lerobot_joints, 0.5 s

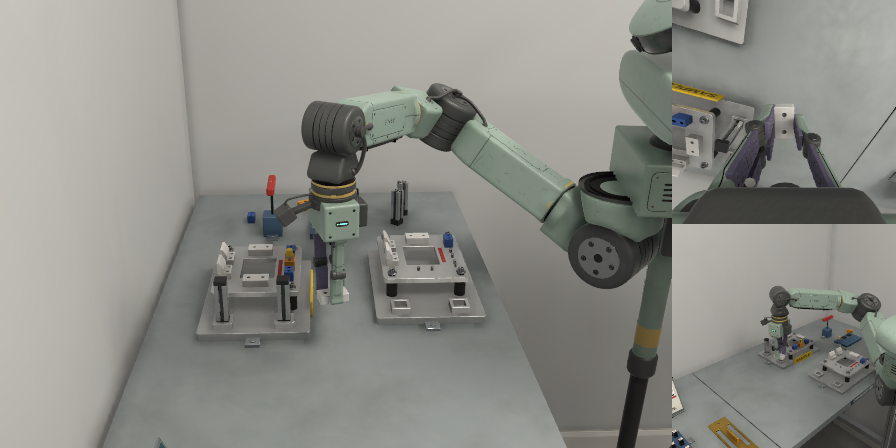R joints 36 115 -75 100 -63 98 46, 662 160 126, 1 1 -100, -40 92 0, 23. Torso joints 569. Base. Camera 537 1150 669, 11 -91 -40, -99 -12 -1
{"j1.pos": 36.0, "j2.pos": 115.4, "j3.pos": -75.2, "j4.pos": 99.9, "j5.pos": -62.7, "j6.pos": 98.3, "j7.pos": 45.8, "grip.pos": 19, "t1.pos": 569.1, "forward.pos": 0.0, "left.pos": 0.0, "turn_left.pos": 0.0}

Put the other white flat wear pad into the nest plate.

{"j1.pos": 57.9, "j2.pos": 113.6, "j3.pos": -65.4, "j4.pos": 116.6, "j5.pos": -57.8, "j6.pos": 99.1, "j7.pos": 50.2, "grip.pos": 0, "t1.pos": 569.1, "forward.pos": -0.2, "left.pos": -0.1, "turn_left.pos": 0.0}
